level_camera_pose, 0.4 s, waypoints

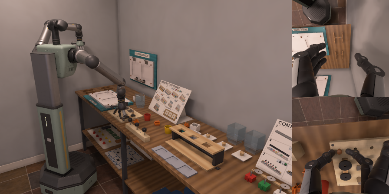R -200 767 1721, 0 100 1, -55 -1 83, 26, tips 0 -23 145, 23 102 129, 0 21 147, -23 102 130. L -733 347 2546, 0 100 -1, -45 1 90, 76, tips 0 48 145, 23 -46 147, 0 -46 146, -23 -46 147. Base. Camera 1619, 0 32 95, 100 0 0
R450692680500600501445499583026t500500500i500500500m500500500r500500500 L317587887500600499455501590076t500500500i500500500m500500500r500500500 B500500500

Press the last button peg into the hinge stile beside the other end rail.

R450692680500600501445499583017t500504500i500499500m500495500r500501500 L317587886500600499455501590076
